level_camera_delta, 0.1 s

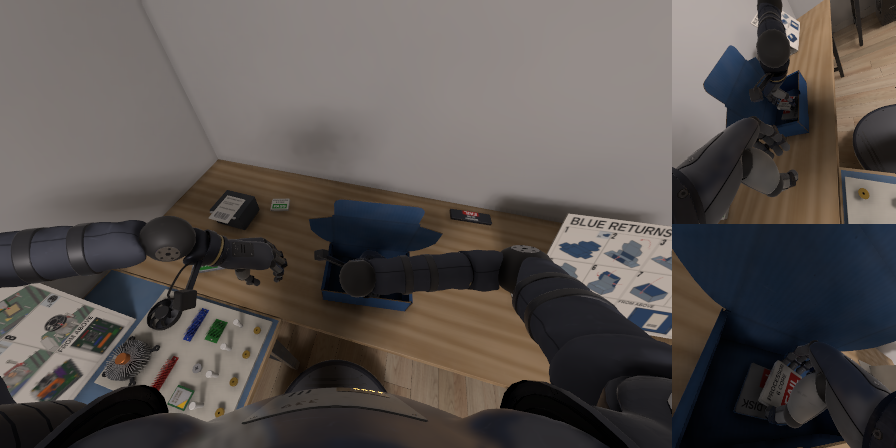R 83 613 287, 0 100 0, 51 0 86, 65, tips 15 8 124, 21 87 126, 4 88 125, -12 88 122, -27 84 109. L -163 493 220, 0 100 0, -95 1 -30, 30, tips 15 -24 124, 21 -69 125, 4 -70 125, -13 -70 122, -27 -72 109. Base. Head -1 52. Camera 665, 0 79 61, 100 0 0

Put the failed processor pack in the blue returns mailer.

R500515501500500500486t500523498i500486500m500494500r500497500 L500500500500500500501t500500500i500499501m500500500r500500500l500500500
